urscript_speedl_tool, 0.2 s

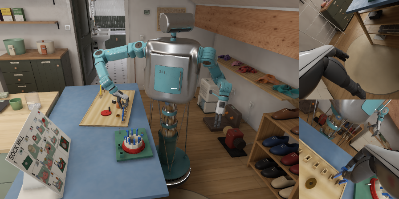R -175 680 1204, 0 100 -5, 100 0 -3, 0, tips 15 35 124, 16 55 126, 6 44 67. L 455 704 1093, 2 99 15, 29 -14 94, 96, tips 15 12 123, 21 -106 124, 4 -106 125. Base. Camera 794, 1 45 89, 100 -1 0

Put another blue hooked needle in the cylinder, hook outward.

speedl(in_tool([-0.020, 0.118, -0.067, -0.01, 0.05, 0.25]), a=5) # right
rq_move(255) # right
set_thumb([0.000, 0.000, 0.000]) # right
set_index([0.000, 0.000, 0.000]) # right
set_middle([0.000, 0.000, -0.008]) # right
speedl(in_tool([0.000, 0.000, 0.000, 0.00, 0.00, 0.00]), a=5) # left
rq_move(0) # left
set_thumb([0.000, 0.000, 0.000]) # left
set_index([0.000, 0.000, 0.000]) # left
set_middle([0.000, 0.000, 0.000]) # left
set_base([0.000, 0.000, 0.00])
